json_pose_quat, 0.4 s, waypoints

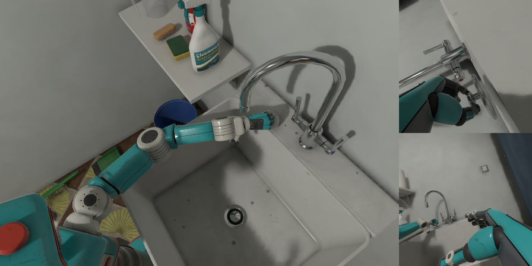R 324 -104 388, -18 98 -11, 89 21 40, 63, tips 10 -8 81, 14 69 82, 3 70 83, -8 70 80, -19 69 68. L 475 507 348, 32 84 -45, -95 26 -19, 8, tips 10 -18 82, 11 -43 83, 4 -29 44, -7 -27 40, -14 -26 36. Camera 444 70 1006, -22 46 -86, 97 21 -13
{"right": {"position": [0.324, -0.104, 0.388], "rotation": [0.414, -0.348, -0.658, -0.525], "gripper": 0.063, "thumb": [0.010, -0.008, 0.081], "index": [0.014, 0.069, 0.082], "middle": [0.003, 0.070, 0.083], "ring": [-0.008, 0.070, 0.080], "little": [-0.019, 0.069, 0.068]}, "left": {"position": [0.475, 0.507, 0.348], "rotation": [0.460, -0.555, 0.646, 0.251], "gripper": 0.008, "thumb": [0.010, -0.018, 0.082], "index": [0.011, -0.043, 0.083], "middle": [0.004, -0.029, 0.044], "ring": [-0.007, -0.027, 0.040], "little": [-0.014, -0.026, 0.036]}}

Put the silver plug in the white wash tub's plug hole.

{"right": {"rotation": [0.414, -0.348, -0.657, -0.525]}, "left": {"position": [0.459, 0.480, 0.359], "rotation": [0.460, -0.554, 0.648, 0.250], "gripper": 0.000, "thumb": [0.011, -0.025, 0.080], "index": [0.011, -0.036, 0.081], "ring": [-0.007, -0.026, 0.041]}}
